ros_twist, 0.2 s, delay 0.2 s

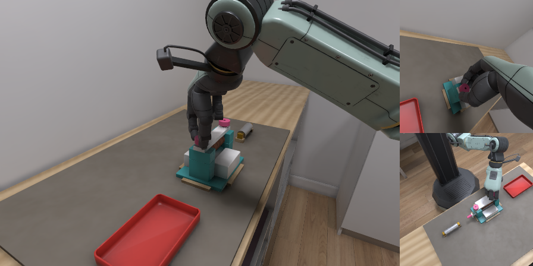R 716 15 127, -1 0 -100, 62 -78 0, 21, tips 21 36 148, 31 76 149, 8 75 149, -13 49 73. Camera 522 415 334, 41 -82 -41, -89 -46 2

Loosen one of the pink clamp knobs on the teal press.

twist: {linear: {x: -0.001, y: 0.000, z: -0.004}, angular: {x: -0.03, y: 0.02, z: 1.41}}
gripper: {position: 0.006}
thumb: {thumb_x: 0.000, thumb_y: 0.000, thumb_z: 0.000}
index: {index_x: 0.000, index_y: 0.000, index_z: 0.000}
middle: {middle_x: 0.000, middle_y: 0.000, middle_z: 0.000}
ring: {ring_x: 0.000, ring_y: 0.004, ring_z: -0.010}
